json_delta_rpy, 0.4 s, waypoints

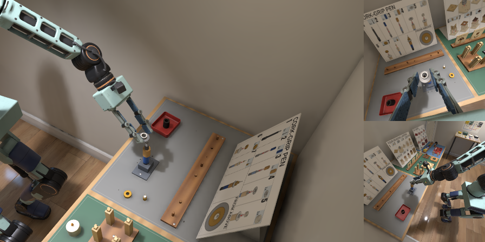R 597 122 181, 68 -17 -71, -24 -97 0, 36. Base. Camera 828 -483 963, -12 66 -74, 95 29 11

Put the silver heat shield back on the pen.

{"arm": {"position": {"x": 12.6, "y": -4.0, "z": -16.9}, "rotation": {"roll": 0.0, "pitch": -0.3, "yaw": 0.1}, "grip": 0.20}, "base": {"forward": 0.1, "left": 0.0, "turn_left": 0.0}}
